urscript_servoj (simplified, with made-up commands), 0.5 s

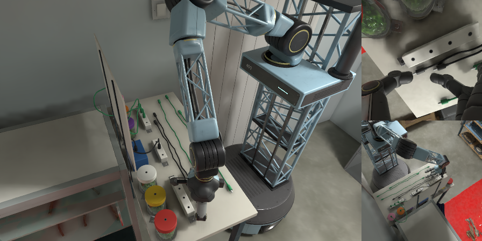R joints 5 63 46 104 116 -48 18, 626 298 879, -3 -4 -100, -52 -85 5, 36, tips 0 -31 158, 30 124 157, 0 28 160, -30 124 157. Torso joints 626. Camera 910 665 1678, -36 -65 -67, -88 47 1
servoj([0.0938, 1.0945, 0.8093, 1.8132, 2.0239, -0.8371, 0.3058])
rq_move(194)
set_thumb([0.000, -0.031, 0.158])
set_index([0.030, 0.124, 0.157])
set_middle([0.000, 0.028, 0.160])
set_ring([-0.030, 0.124, 0.157])
set_torso([0.626])

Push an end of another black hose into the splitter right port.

servoj([0.0744, 1.1222, 0.7847, 1.7991, 2.0034, -0.8256, 0.3284])
rq_move(195)
set_thumb([0.000, -0.032, 0.158])
set_index([0.030, 0.125, 0.157])
set_middle([0.000, 0.029, 0.161])
